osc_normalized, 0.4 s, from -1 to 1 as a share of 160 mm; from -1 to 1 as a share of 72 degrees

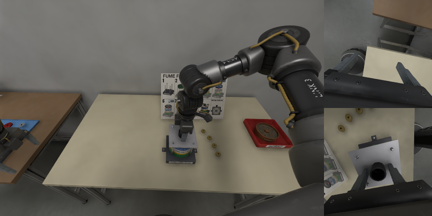R 449 -198 1014, 0 0 -100, -96 27 0, 56. L 501 470 1012, 0 0 -100, 96 -28 0, 110. Base. Camera 130 -19 1520, 70 -17 -69, -24 -97 0

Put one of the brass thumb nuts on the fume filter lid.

[0.001, -0.006, 0.192, 0.000, 0.000, 0.000, -0.03, 0.000, 0.000, 0.000, 0.000, 0.000, 0.000, -1.00, 0.000, 0.000, 0.000]
